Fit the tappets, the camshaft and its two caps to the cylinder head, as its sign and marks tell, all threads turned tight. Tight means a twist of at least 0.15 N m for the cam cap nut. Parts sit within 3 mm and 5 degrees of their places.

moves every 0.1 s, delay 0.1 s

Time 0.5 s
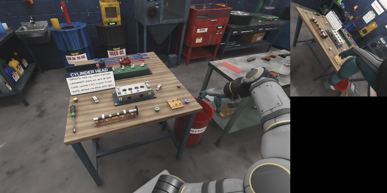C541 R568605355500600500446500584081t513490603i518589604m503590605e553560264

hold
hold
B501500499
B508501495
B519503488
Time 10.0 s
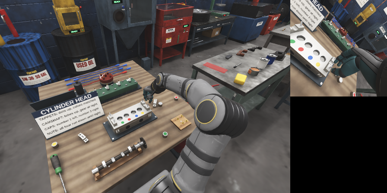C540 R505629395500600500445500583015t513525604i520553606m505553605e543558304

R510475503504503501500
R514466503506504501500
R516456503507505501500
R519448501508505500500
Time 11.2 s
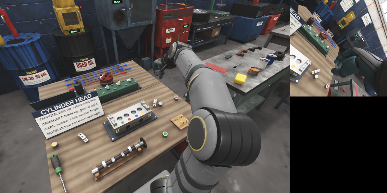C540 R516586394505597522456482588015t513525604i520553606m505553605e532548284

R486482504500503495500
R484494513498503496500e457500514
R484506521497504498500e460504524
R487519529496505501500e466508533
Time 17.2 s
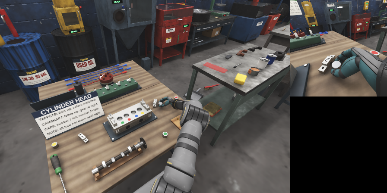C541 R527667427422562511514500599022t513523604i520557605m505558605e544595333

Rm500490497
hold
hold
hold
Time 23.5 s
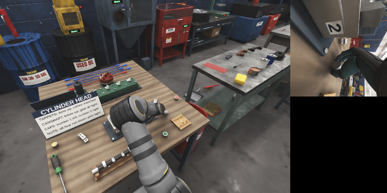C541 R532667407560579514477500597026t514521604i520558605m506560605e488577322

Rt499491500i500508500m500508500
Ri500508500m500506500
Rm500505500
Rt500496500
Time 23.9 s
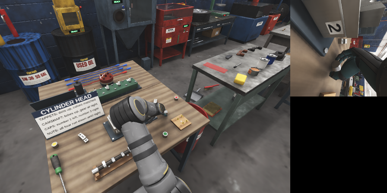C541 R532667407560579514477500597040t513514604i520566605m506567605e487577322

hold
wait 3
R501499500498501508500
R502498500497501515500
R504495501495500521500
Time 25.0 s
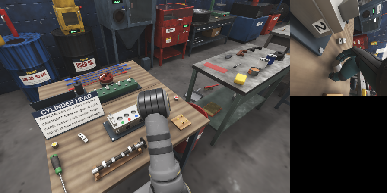C541 R532667407539592508477501597044t513511604i520568605m506568605e510568324

R506491504495500525500
R506493503495500526500
R506494503495500526500
R506495503495500526500
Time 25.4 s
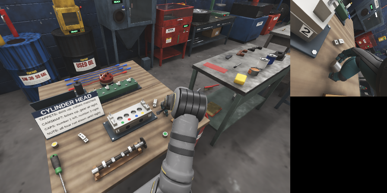C541 R533666407514599502477502597044t513511604i520568605m506568605e534568322

R506496502495500526500
R506497502495500526500
R506498502495500526500
R506499502495500526500
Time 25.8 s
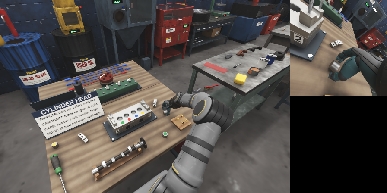C541 R534664407487599496477501597044t513511604i520568605m506568605e551575319

R506499502495500526500
R506500502495500526500
R506501501494500526500
R506501501494500526500
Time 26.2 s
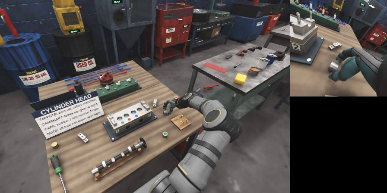C541 R535664408461592490477501597044t513511604i520568605m506568605e560586318

R505501501494500525500
R505501501494500525500
R505501501495500524500
R504502501495500520500
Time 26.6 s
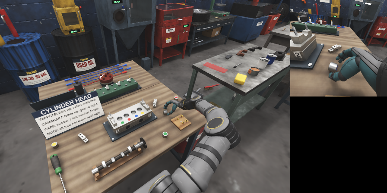C541 R536664408438577484476501597044t513511604i520568605m506568605e564598319

R503502501496500516500
R501501500498500510500
R500500500
hold
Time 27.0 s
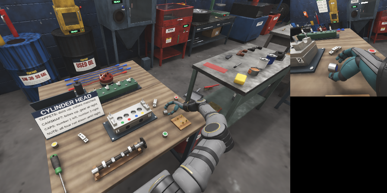C541 R536664408425563481476501597044t513511604i520568605m506568605e564607321

hold
hold
R497503500500499500500
R494506500500498500500
R492509500500497500500
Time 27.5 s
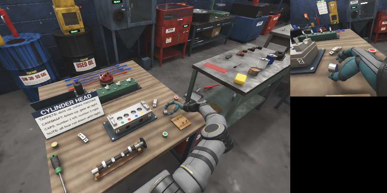C541 R536664408423561481476500597044t513511604i520568605m506568605e564608321

R493509500
R495506500500498500500
hold
hold
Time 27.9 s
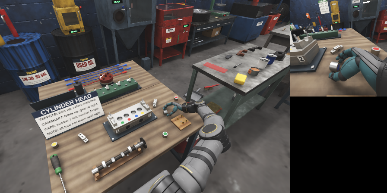C541 R534666408424561479474500596044t513511604i520568605m506568605e563610323

hold
hold
Rt500506500i500494500m500494500
Rt500512500i500489500m500489500
Rt500512500i500488500m500488500
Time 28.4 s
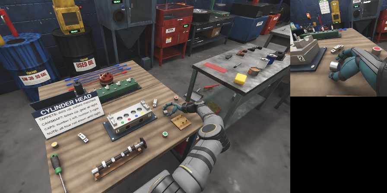C541 R534667408424561479473500596039t513513604i520565605m506565605e563610323

Rt500502500i499500500m500499500
Rt501507499i499497500m500497499
Rt501514496i499494498m499494497
Rt502520494i499489497m499490496
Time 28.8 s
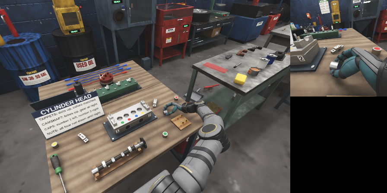C541 R534667408424561479473500596025t513522604i520559605m506559605e563610323

hold
Rm500491497
Rt501517495
hold
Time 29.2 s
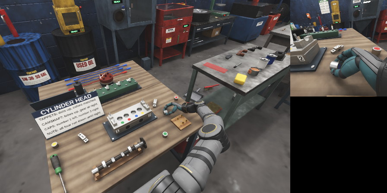C541 R534667408424561479473500596022t513523604i520557605m505557604e563610323

hold
R498493500501500493500
R497488500503500487500
R497486500505500480500
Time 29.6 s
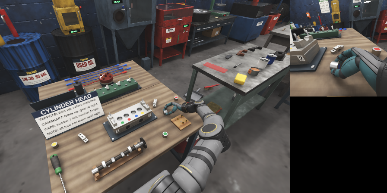C541 R534666408426564479473500596022t513523604i520557605m505557604e563609323

R497489499506501477500
R497492499506501475500
R497495498506501475500
R496495498506501475500
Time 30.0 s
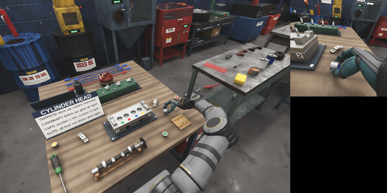C541 R534663408443580484474501597022t513523604i520557605m505557604e563597320

R496496498507501474500
R496496498507501474500
R496497499507501474500
R496498499506501475500
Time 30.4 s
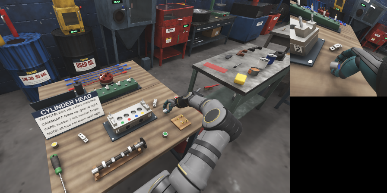C541 R533663408466594491475501597022t513523604i520557605m505557604e559584318

R496498499506501475500
R495499499506501475500
R495499499506501474500
R495500499506500474500
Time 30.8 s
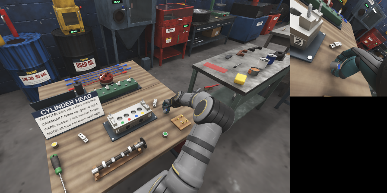C541 R533663407492600497477501597022t513523604i520557605m505557604e549574319

R496500499506500474500
R496501499506500475500
R496501499506500475500
R496502499506500475500
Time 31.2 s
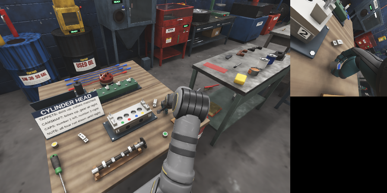C541 R533664407519598503477501597022t513523604i520557605m505557604e532567321

R496502500507500474500
R497501500507500474500
R497500501507500475500
R497499501506500478500
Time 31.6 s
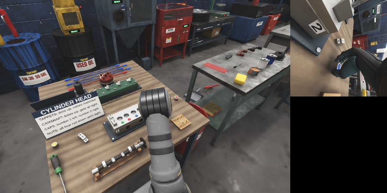C541 R533665407544589509477501597022t513523604i520557605m505557604e508567323

R497498502505500483500
R498498502503500489500
hold
hold
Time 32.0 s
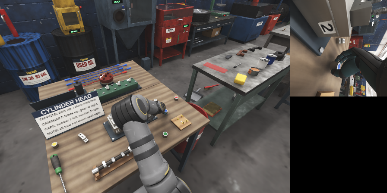C541 R532665407558580514477500597022t513523604i520557605m505557604e489575321

hold
R500501500500500499500
hold
R500500500
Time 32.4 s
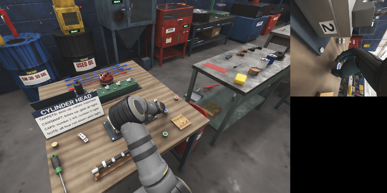C541 R532665407560579514477500597022t513523604i520557605m505557604e487576321

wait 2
R500501500
R500503500
R500505500
R500505500
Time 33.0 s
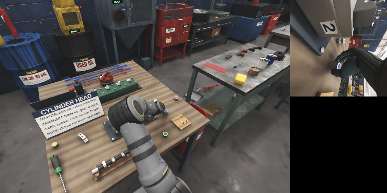C541 R532665407560579514477500597022t513523604i520557605m505557604e487576321

hold
hold
hold
hold
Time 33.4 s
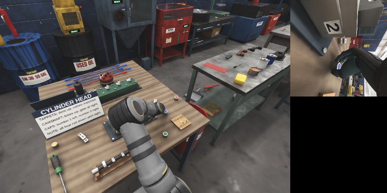C541 R532666407560579514477500597022t513523604i520557605m505557604e486577322

R501500500t501514496i499493498m500494498
Rt500505499i500498500m500498500
Rt500499500i500501500m500501500
R500500500t500499500i500501500m500501500
Rt500498500i500502500m500502500
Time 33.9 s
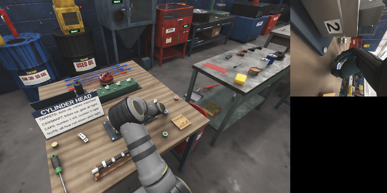C541 R532667407560579514477500597024t513522604i520558605m505558605e486577322

Rt500498500i500502500m500502500
Rt500493500i500506500m500506500
Rt500493500i500506500m500506500
Rt500494500
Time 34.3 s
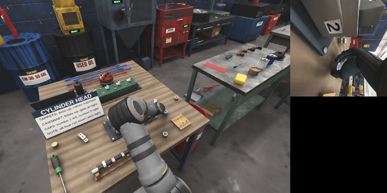C541 R532667407560579514477500597030t512519604i520561605m506561605e486577322

hold
Ri500501500
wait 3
R502497499498499507500
R504493499496498514500
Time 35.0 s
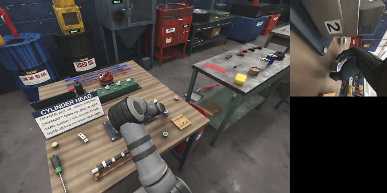C541 R532667407560579514477500597040t512513604i520566605m506566605e486577322

R505488500494496520500
R505485501494495522500
R504483503494494522500
R504482504494493522500
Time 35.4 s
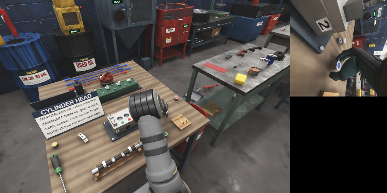C541 R533666406546588510475502597040t512513604i520566605m506566605e505568323

R504482504494493522500
R504481504494493522500
R504482504494493522500
R504484504494493522500
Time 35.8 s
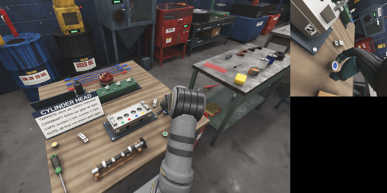C541 R533662407524597505468503595040t512513604i520566605m506566605e532566320

R504487504495495519500
R503490503497496515500
hold
hold
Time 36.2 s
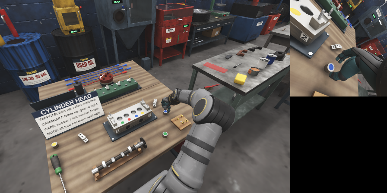C541 R533658408504600501462501592040t512513604i520566605m506566605e549571317

hold
hold
hold
R499509500
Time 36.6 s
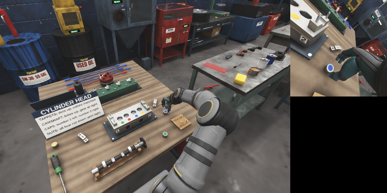C541 R534657408500600500461500592040t512513604i520566605m506566605e551573316

R498518499
R498523499
R498520499
R499513500
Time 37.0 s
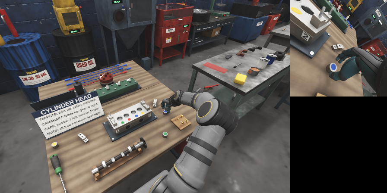C541 R533662408500600500461500592040t512513604i520566605m506566605e552575318

hold
hold
hold
hold
Rt500503500i500497500m500497500
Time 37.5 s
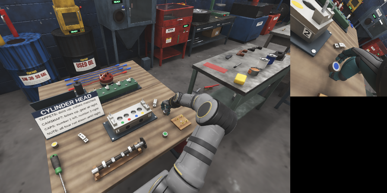C541 R533665408500600500461500592040t512513604i520566605m506566605e552576319

Rt500508500i500492500m500492500
Rt500512500i500488500m500488500
Rt501508499i499497500m500497499
Rt500499500i500499500m500499500
Rt501507499i499496499m500496499
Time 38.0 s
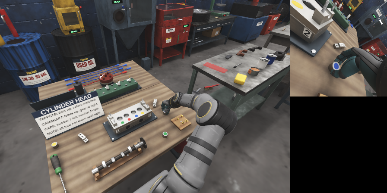C541 R533665408500600500461500592024t512521604i520557605m506558605e552576319

Rt502518495i499488497m499488497
Rt503530488i498484495m499484494
R499499500t503530487i498485495
R499490500t503531487i498484495m500485494
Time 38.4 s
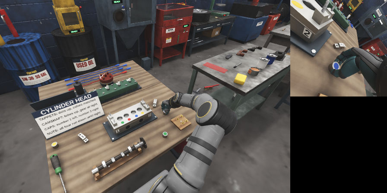C541 R533665408500600500461500592021t513523604i520556605m505556605e552576319

R499478500
R495463499i498483494m499484493
R489451497499499500500
R479443495499498500500t503528488i497485495m499485494
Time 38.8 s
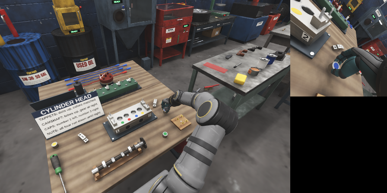C541 R533660408500600500461500592020t513523604i521556605m506556605e551574317

R469439493500496500500t503527489i497486495m500487494
R460440491500496500500t503525490m501488495
R453443489500495500500i497487496e478474481
R445454487500495500500t502524491
